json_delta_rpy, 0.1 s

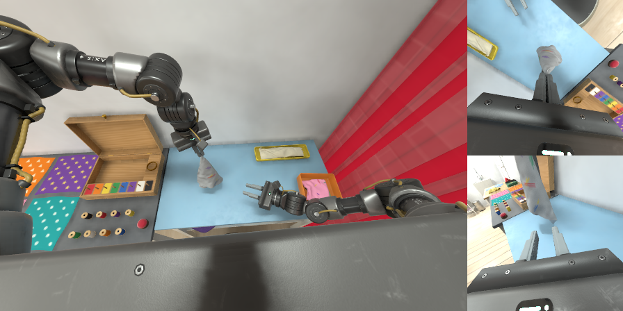R 371 -90 157, 46 84 -28, 88 -48 0, 28. L 449 89 364, 0 -11 -99, -35 93 -10, 2. Base. Head -5 57. Camera 120 -6 839, 54 -5 -84, -9 -100 0

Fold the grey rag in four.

{"right": {"position": {"x": 0.8, "y": 1.0, "z": -0.8}}, "left": {"position": {"x": -0.8, "y": 0.0, "z": 0.0}, "rotation": {"roll": 0.0, "pitch": 0.0, "yaw": -1.6}, "grip": 0.00}}
